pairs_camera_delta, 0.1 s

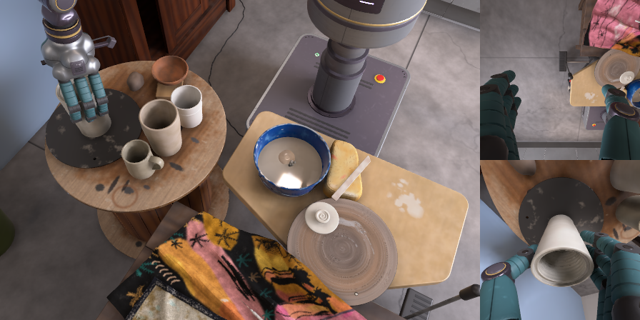R -465 -178 1174, -15 56 81, 52 74 -42, 99, tips 0 -61 232, 37 59 234, 0 66 234, -37 52 235. L 608 265 683, -1 49 87, -88 -41 22, 202, tips 0 120 232, 37 -117 234, 0 -117 234, -37 -117 234. Camera 1640, 1 -49 -87

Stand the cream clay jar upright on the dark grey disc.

R: position x=+1 y=+1 z=+2 rotation rx=+0.1 ry=+0.0 rz=+0.0 grip=-15 thumb thumb_x=+0 thumb_y=+10 thumb_z=-1 index index_x=+0 index_y=-6 index_z=-1 middle middle_x=+0 middle_y=-6 middle_z=+0 ring ring_x=+0 ring_y=-6 ring_z=-1 | L: position x=+0 y=+0 z=+0 rotation rx=-0.1 ry=+0.0 rz=+0.0 thumb thumb_x=+0 thumb_y=+0 thumb_z=+0
